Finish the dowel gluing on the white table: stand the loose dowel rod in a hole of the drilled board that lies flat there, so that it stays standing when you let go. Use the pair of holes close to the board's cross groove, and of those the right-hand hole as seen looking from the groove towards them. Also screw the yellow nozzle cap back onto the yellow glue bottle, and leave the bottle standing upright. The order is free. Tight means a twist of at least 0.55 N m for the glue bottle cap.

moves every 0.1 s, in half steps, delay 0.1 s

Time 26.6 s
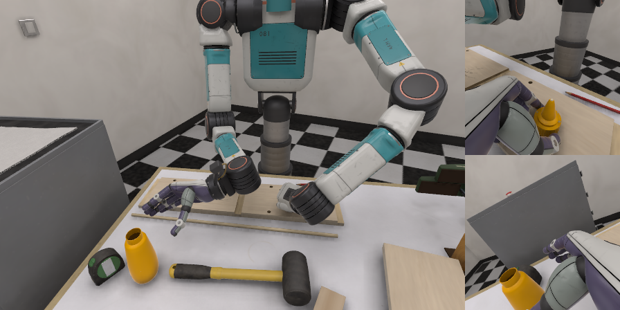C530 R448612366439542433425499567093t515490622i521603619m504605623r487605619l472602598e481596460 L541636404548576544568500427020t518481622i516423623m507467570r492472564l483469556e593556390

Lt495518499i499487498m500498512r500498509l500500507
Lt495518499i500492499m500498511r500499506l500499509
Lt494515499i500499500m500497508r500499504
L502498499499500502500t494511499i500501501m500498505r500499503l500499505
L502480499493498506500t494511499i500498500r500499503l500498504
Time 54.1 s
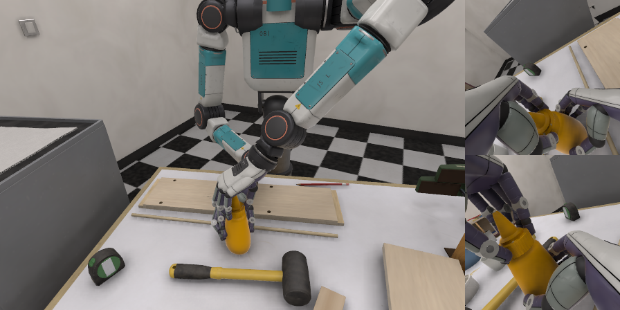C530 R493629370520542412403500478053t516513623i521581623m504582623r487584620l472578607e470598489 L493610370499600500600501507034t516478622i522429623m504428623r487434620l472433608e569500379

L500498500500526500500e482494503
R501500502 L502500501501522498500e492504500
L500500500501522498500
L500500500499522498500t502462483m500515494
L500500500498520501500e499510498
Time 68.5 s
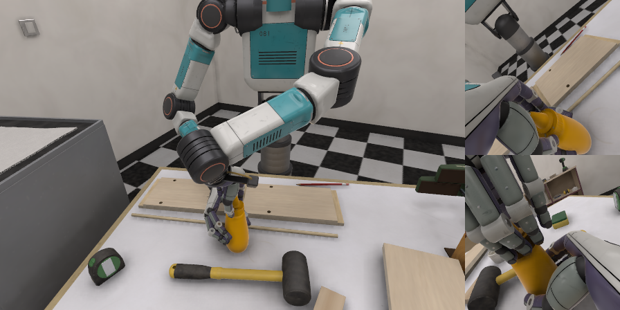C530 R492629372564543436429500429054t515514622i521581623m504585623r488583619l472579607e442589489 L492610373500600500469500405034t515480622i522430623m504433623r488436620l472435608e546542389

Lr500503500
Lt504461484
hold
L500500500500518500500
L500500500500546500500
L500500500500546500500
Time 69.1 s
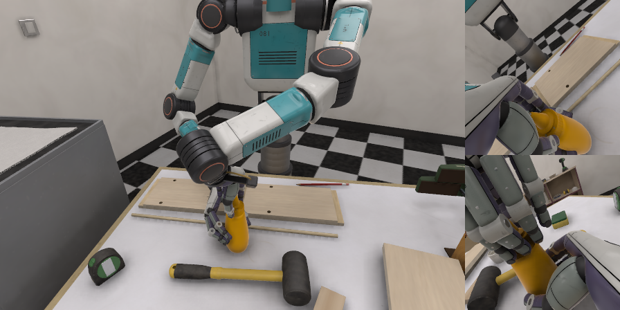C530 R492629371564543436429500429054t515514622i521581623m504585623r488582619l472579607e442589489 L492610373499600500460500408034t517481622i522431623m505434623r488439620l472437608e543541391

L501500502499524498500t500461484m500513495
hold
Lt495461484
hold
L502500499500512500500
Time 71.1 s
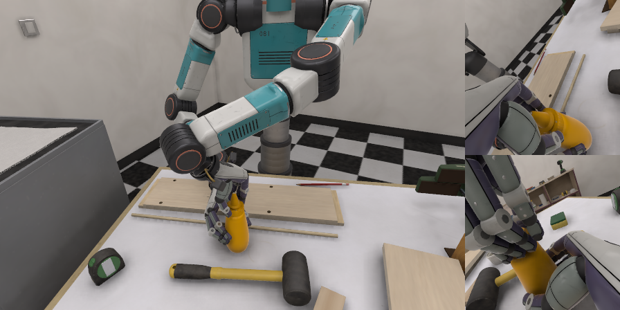C530 R493629371562543434428499431053t517514623i520581623m505584623r488582619l472579607e444589489 L492610373500600500427500431033t524480621i518430623m503436623r488439620l472437608e538539393

Lt499501500r500499500l500499500
L500500500500504500500
L500500500t498500500i500499500m500499500r500498500l500498500
Lt498501500i500498500m500499500r500498500l500498500
Lt497504500i500495500m500495500r500494500l500494500
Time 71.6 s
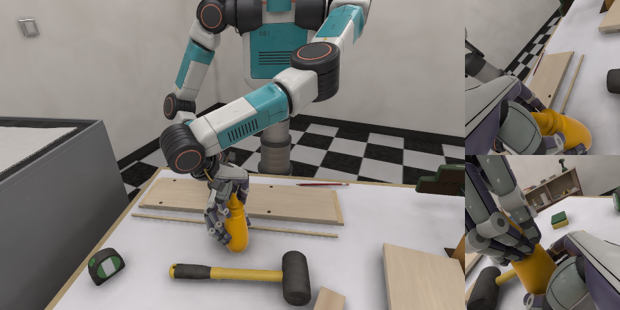C530 R492629371564542436429500430053t516514622i520581623m505584623r488582619l472579607e442589489 L492610373500600500426500433038t525483621i517427623m502432623r488437620l472435608e538539393

Lt493505500i501493500m501488499r500491500l501490500
Lt493506500i502492500m502485499r500485500l499484499
Li503493500l500486498
Lt497501501m501495500r500488499l500490498
Lt498500501i501496500m500497501r500491499l501493498
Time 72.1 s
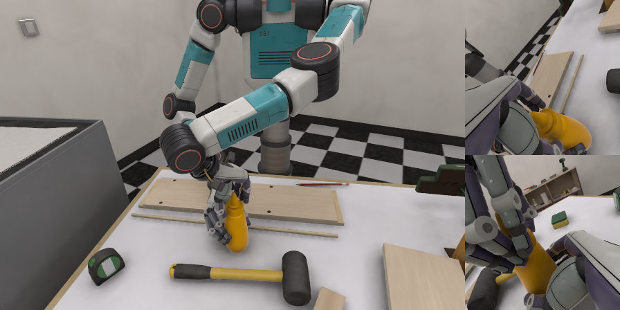C530 R492629371564542436429500429053t515514622i520581623m505584623r488583619l472579607e442589489 L492610373500600500426500433058t516490622i520417623m504417622r488421620l472417606e538539393

L500480500t499501500i501497500m500497500r500493500
L500450500m500498500
L502432499
L504430501
L516438499
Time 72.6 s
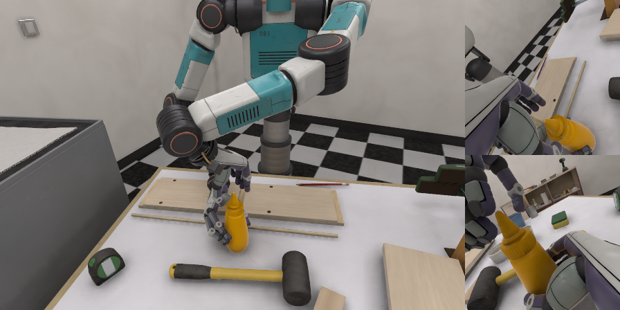C530 R492629371564542436429500429053t515514622i520581623m505584623r488583619l472579607e442589489 L493597372500600500426500433061t515490622i521414623m504414623r487414620l473413605e542533388

L534448496
R502484499 L557460490
R500458500 L573472487
R493444498500506500500 L573498500494500508500e596490472
R483452499500512500500 L562530520488500522500
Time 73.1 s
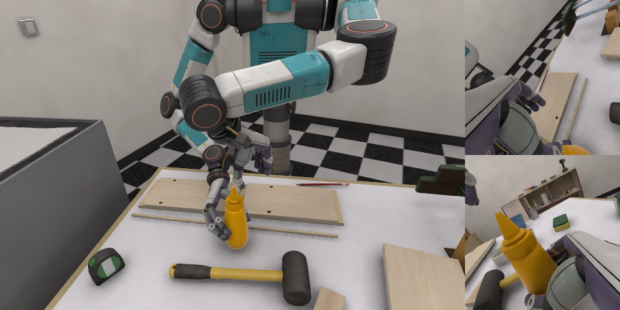C530 R492622371563543435428500431053t514515622i520581623m505585623r488583619l472579607e439587488 L508589371497600497426496433061t515490622i521414623m504414623r487414620l473413605e562528381

R474464495498520501500 L554548535484500530500
R464478492498528501500e516510506 L550550538480500533500
R460486491500532500500e526514503 L545546541480500533500
R457490489500536500500e534518503 L541544542480500533500
R455492490500538500500e539520499 L537540543480500533500
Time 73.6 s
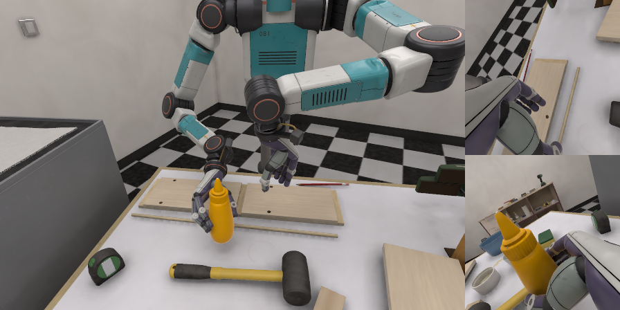C530 R481616368543543421412500452053t514515622i520581623m505585623r488583619l472579607e443589489 L519602380468592479432462437061t515490622i521414623m504414623r487414620l473413605e593534381

R455494490500538500500e540520495 L536536546480500533500
R455494490500538500500t504540484i500474496m499487498r500492500 L535534548480502533500
R455494488500536500500 L531532549481502535500
R455494488500536500500 L529528552481500535500
R455492488498538501500 L529524556480500533500
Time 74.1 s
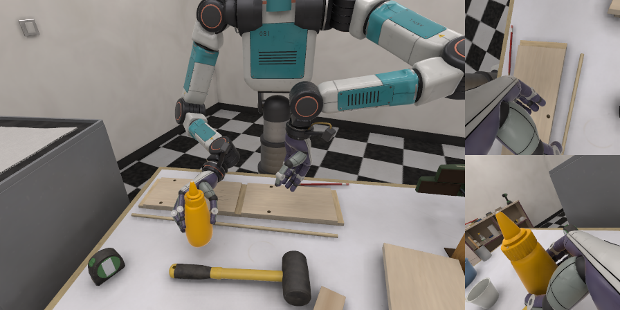C530 R467615365514543411401500485053t514515622i520581623m504584623r487583620l472579607e454594486 L527610392441572463449432448061t515490622i521414623m504414623r487414620l473413605e617542392

R455492488498538501500e539514468 L527520559480500533500
R454492486500538500500 L526518561480500533500
R464494490500530500500 L521512550484500525500
R477494494500518500500 L512504534490500517500
R486498496500512500500 L507502523493502512500
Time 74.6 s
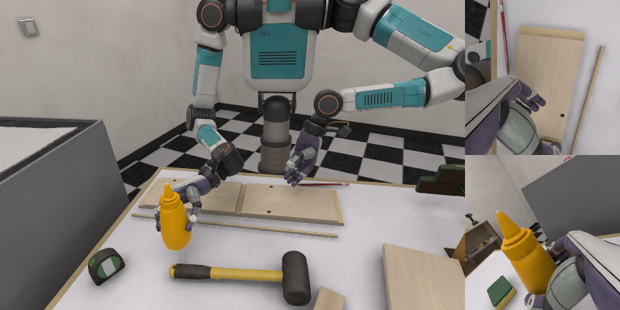C530 R456614362488542410401500514053t514515622i520581623m504584623r487583620l472579607e463597479 L533613406426549454469414459061t515490622i521414623m504414623r487414620l473413605e634549407

R486498496500510500500 L506504519494502508500
R489496497500510500500 L507504519494500508500
R489496497500510500500t505540484 L502502522495500512500e523524545
R489496497500510500500 L502500522495500512500e533544578
R489496499500510500500 L504500522494500508500e533556599
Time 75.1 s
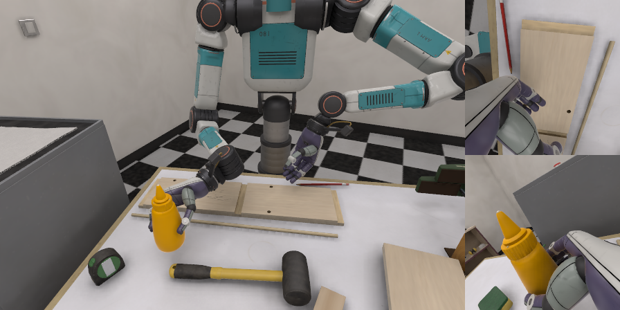C530 R452613361479542412403500523053t516515622i520581623m504584623r487583620l472579607e466597475 L533614411421539452477410464061t515490622i521414623m504414623r487414620l473413605e640555419

R491496498500508500500 L498498521494502508500e524558605
R491498496500508500500 L499500517495502510500e517552610
R491498496500508500500 L512504511495498506500e515542618
R491496498500506500500 L514504513495498504500e507534612
R492496500500506500500 L507502517495500506500e501526598
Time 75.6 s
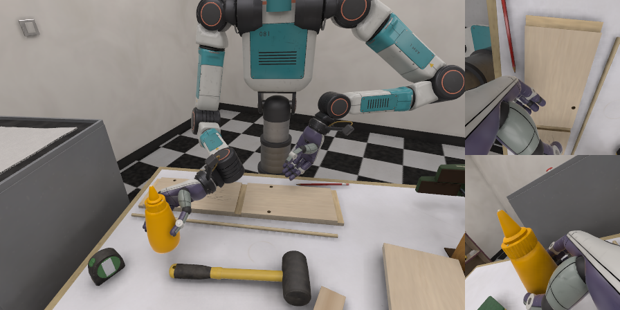C530 R450613360473542413405500530053t516515622i520581623m504584623r487582620l472579607e468597472 L535614415419533451482407468061t515490622i521414623m504414623r487414620l473413605e645567448

R491498498500506500500 L504500515496498507500e497520592
R493498498500508500500 L510502514495498506500e494512589
R493496498500508500500 L510502514495498506500e496506574
R493496498500506500500 L506502515495498506500e498500559
R491498498502506499500 L504502515495498506500e498498552
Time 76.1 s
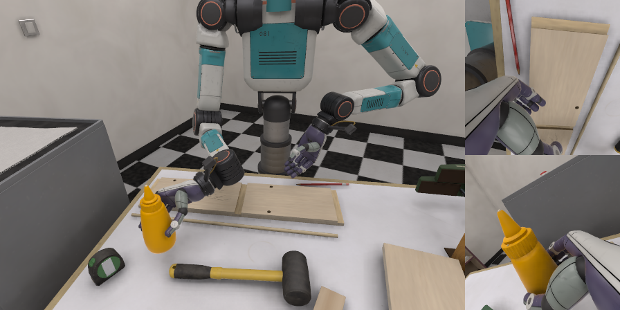C530 R447613359467542415407500536053t516515622i520581623m504584623r487582620l472579607e469597469 L537614419418526450488405471061t515490622i521414623m504414623r487414620l473413605e644570469

R484496496500512500500 L508502527495500510500e499488575
R474496491500520500500t502540484 L514502548489500520500e502466608
R468496489500526500500 L520502561486500523500e509448610
R468504490500526500500 L515502544490498515500
R473516491500522500500 L506500515495498506500
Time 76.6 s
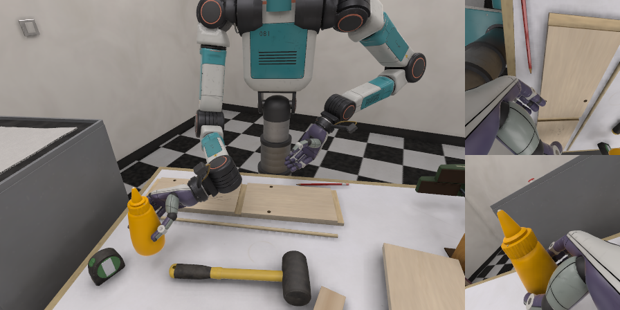C530 R440613358452542423415500553053t516515622i520581623m504584623r487582620l472579607e473596460 L540614430415510448501402480061t515490622i521414623m504414623r487414620l473413605e645562491

R482536495500514500500
R493550498500508500500
R498550501
R500542500
R501534502
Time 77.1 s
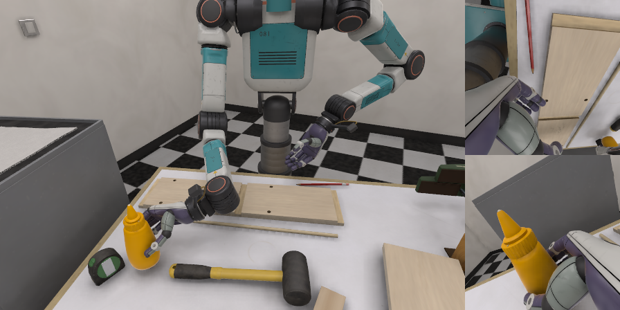C530 R437625357446542427419500559053t516515622i520581623m504584623r487582620l472579607e475594455 L540614430415509447502402480061t515490622i521414623m504414623r487414620l473413605e645561492

R502526501t501534489i500479498m501490499r500494499
R501514502t500513498i500492500m500496500r500498500
R500504500t500499500i500501500m499500500r500501500
Rm499500500l500501500
Rt501500500m500501500r500501500l500502500
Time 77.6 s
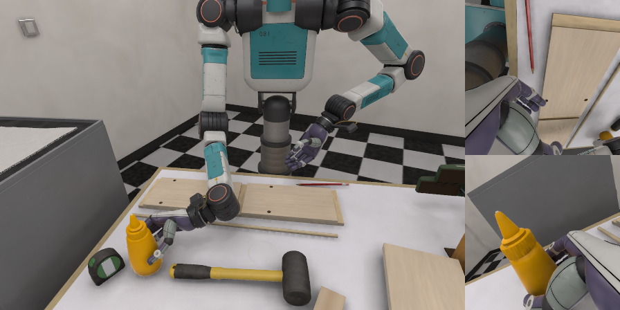C530 R437629357446542427419500559058t515512623i520583623m503585624r487584620l472579607e476594455 L540614430415509447502402480061t515490622i521414623m504414623r487414620l473413605e645561491

Ri500501500m500501500r500501500
Rt500499500i500503500m500503500r500503500l500503499
Rt500495499i500506500m500506500r500506500l500507498
Rt500490499i500508500m500509500r500509500l500508498
Rt499490499i500508498m501510499r500510500l500510497
Rt499491500i501509498m501511499r500510500l500508497
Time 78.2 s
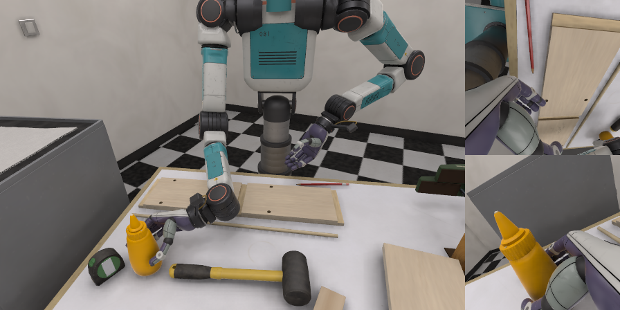C530 R437629357447542427419500559075t516503622i520592622m504595623r487593620l472589604e476594455 L540614430415509447502402480061t515490622i521414623m504414623r487414620l473413605e645561491

Rt499492500i501509497m500510499r500511500l500508497
Ri501506498r500507500l500506497
Rt500497500i500502499m500502500r501503500
Rm500499500r501499500
Rm500498500
Rm500497500r500498499
Rm500497500
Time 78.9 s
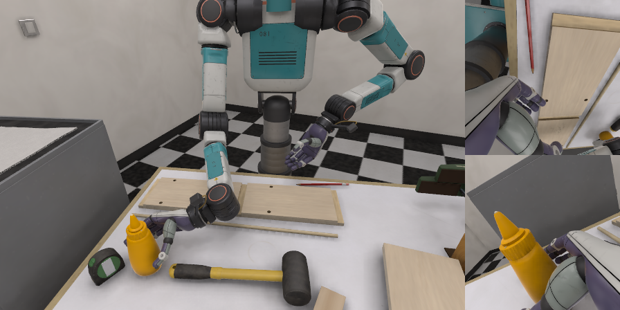C530 R437629357447542427419500559091t515495622i521600620m504603623r488602620l472598600e476594455 L540614430415509447502402480061t515490622i521414623m504414623r487414620l473413605e645561491

Rr500499500
hold
hold
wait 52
R504498505
R517492522e496508524
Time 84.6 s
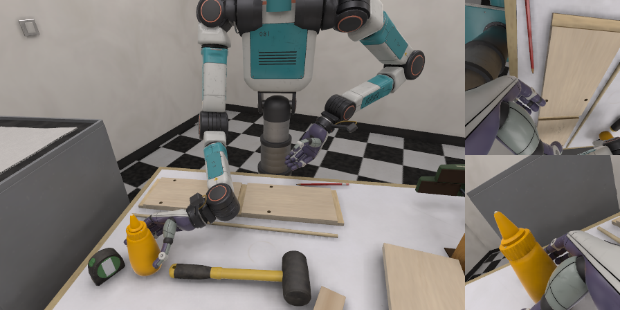C530 R437629357447542427419500559090t515495622i521600620m504600623r488601620l472598600e476594455 L540614430415509447502402480061t515490622i521414623m504414623r487414620l473413605e645561491

R531484541e500514544
R536474552e507516554
R538464554e512514555
R538450552e511510553
R535442548e509508545
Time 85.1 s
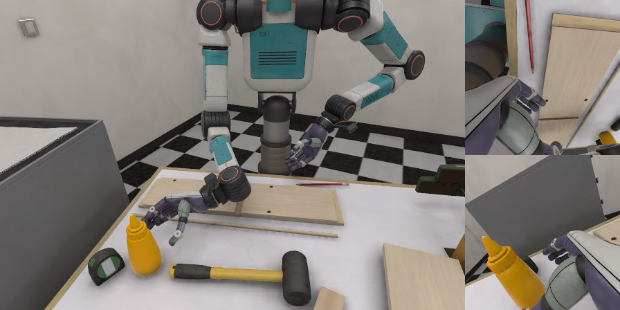C530 R447620370447542427419500559090t515495622i521600620m504600623r488601620l472598600e478598469 L540614430415509447502402480061t515490622i521414623m504414623r487414620l473413605e645561491

R521460531
R505486511
hold
hold
R500498500
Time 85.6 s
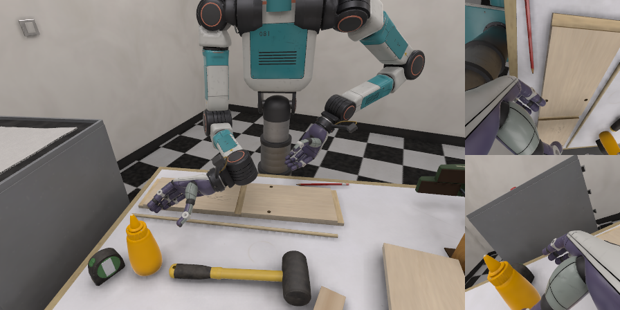C530 R449615374447542427419500559090t515495622i521600620m504600623r488601620l472598600e478599472 L540614430415509447502402480061t515490622i521414623m504414623r487414620l473413605e645561491

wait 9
Rm500499500
Rt500499500i498501500m500488500r499494501l500499500
Rt500497500i496502499m500461492r500472499l501484505
Rt500495500i495503499m501447478r502443482l505457501
Ri496503499m502455472r504441462l508443482
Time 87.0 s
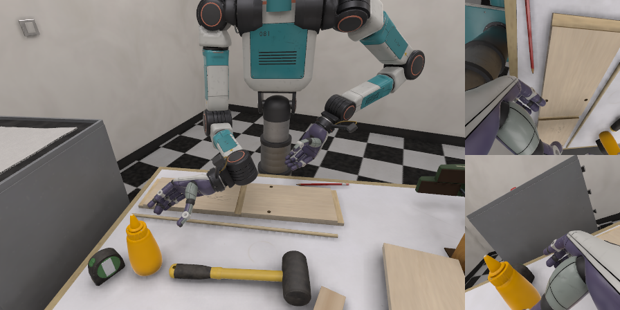C530 R449615374447542427419500559075t515492622i517602619m504564615r485570618l473580605e478598472 L540614430415509447502402480061t515490622i521414623m504414623r487414620l473413605e645561491

Rm502476477r507462460l509454471
Rr503487476l507478473
Rm501495492r500497491l503493486
Rm500496493r500499497l502498495
R504498501504492501500t500504500i500497501l502498494
